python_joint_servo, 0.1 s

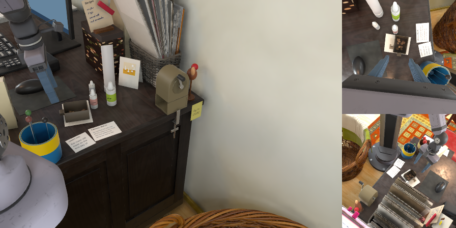R joints -41 49 81 -13 49 -87, 475 302 110, 14 -11 -98, -68 -73 -2, 72. Torso joints 724. Camera -105 -393 694, 71 34 -61, 47 -88 5
arm.servo_j([-0.721, 0.864, 1.410, -0.231, 0.849, -1.515])
arm.gripper.move(0.072)
torso.move(0.724)

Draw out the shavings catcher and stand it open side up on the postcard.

arm.servo_j([-0.722, 0.852, 1.405, -0.228, 0.869, -1.520])
